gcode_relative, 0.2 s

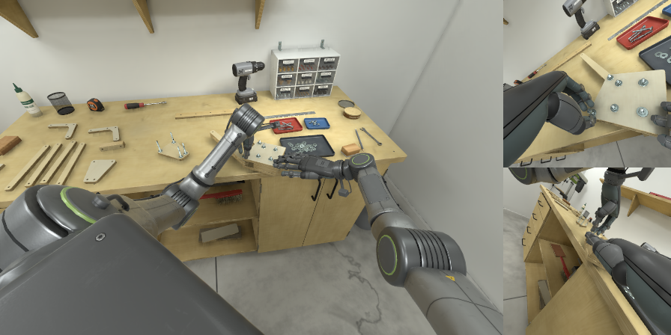R 681 244 910, -3 38 -92, -10 92 39, 27, tips 66 123 89, 30 164 123, 5 172 131, -20 166 123, -47 145 104. L 639 464 984, 0 0 -100, -59 -81 0, 17, tips 18 -38 148, 28 -73 149, 7 -73 149, -12 -48 79, -25 -46 71. Camera 122 52 1545, 58 42 -70, 59 -81 0

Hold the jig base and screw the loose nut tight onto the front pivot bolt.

T1 G91 G1 X0.0 Y0.1 Z0.0 A0.0 B0.0 C0.0 S12.6
T1 M100 (middle) -0.9 -1.2 0.1
T2 G91 G1 X0.0 Y0.1 Z0.0 A0.0 B0.0 C0.0 S16.8
T2 M100 (index) 0.0 0.9 0.0
